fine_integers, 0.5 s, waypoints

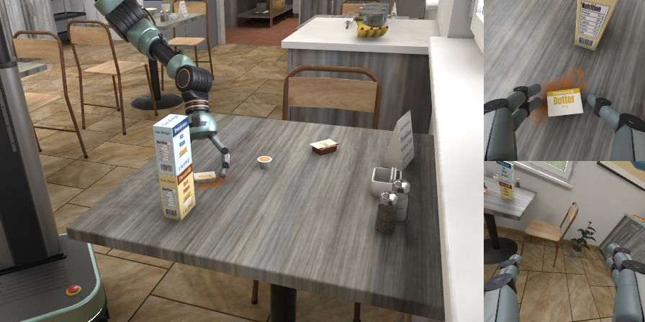R 402 -256 911, 81 48 -34, 58 -72 38, 126, tips 0 -75 146, 12 74 147, -12 74 147. L 513 474 766, 53 -14 -84, -40 -91 -10, 70, tips 0 44 145, 12 -43 146, -12 -43 146. Camera 1426 164 1252, -82 37 -43, 42 91 -3
40153,-25559,91068,-22394,-11494,-17643,12610,0,-7487,14559,1151,7361,14675,-1151,7361,14675,51337,47425,76575,29197,-6606,8892,6965,0,4398,14506,1152,-4282,14633,-1151,-4272,14639

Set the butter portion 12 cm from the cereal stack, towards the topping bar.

40157,-25550,91069,-22386,-11490,-17658,12610,0,-7487,14560,1152,7360,14675,-1152,7360,14675,51294,47433,76366,29212,-6616,8873,4459,0,3071,14501,1151,-3082,14633,-1151,-3072,14639
